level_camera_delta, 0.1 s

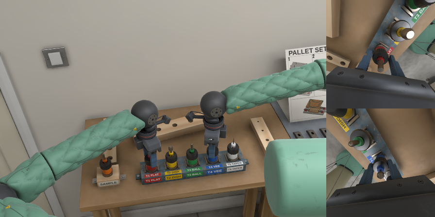R 114 950 921, 0 100 0, 22 0 98, 41. L -108 950 893, 0 100 0, 44 0 -90, 49. Base. Camera 1041, -4 63 78, 100 7 0

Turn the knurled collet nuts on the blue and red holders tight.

R500499500500500500460 L500501501500500500460 B500500500
